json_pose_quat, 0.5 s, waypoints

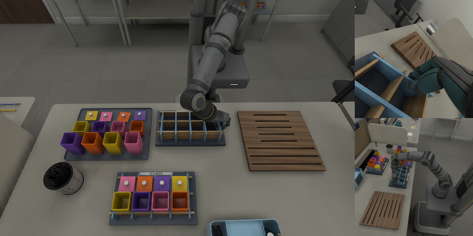R 486 -22 61, -1 6 -100, -1 100 6, 0, tips 13 33 104, 20 44 106, 5 44 104. Base. Camera 866 -182 694, -55 -1 -83, 0 100 -1
{"arm": {"position": [0.486, -0.022, 0.061], "rotation": [0.007, 0.004, -1.000, -0.029], "gripper": 0.000, "thumb": [0.013, 0.033, 0.104], "index": [0.020, 0.044, 0.106], "middle": [0.005, 0.044, 0.104]}, "base": [0.000, 0.000, 0.000]}

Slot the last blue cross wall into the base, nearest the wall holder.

{"arm": {"position": [0.486, -0.022, 0.060], "gripper": 0.004, "thumb": [0.013, 0.030, 0.105], "index": [0.020, 0.048, 0.106], "middle": [0.005, 0.048, 0.105]}}
